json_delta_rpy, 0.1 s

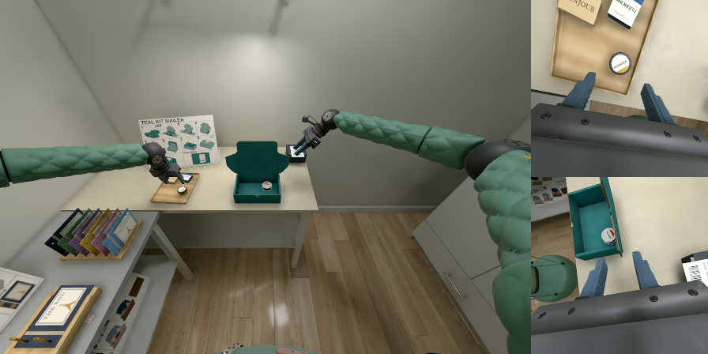R 907 -153 1024, 0 64 -77, 100 0 0, 40. L 793 445 919, 26 0 -97, 1 -100 0, 71. Base. Head 0 42. Camera 149 2 1541, 74 0 -68, 0 -100 0

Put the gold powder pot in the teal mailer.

{"right": {"position": {"x": -0.7, "y": 0.1, "z": 0.7}}, "left": {"position": {"x": 4.3, "y": -0.6, "z": -18.0}}}
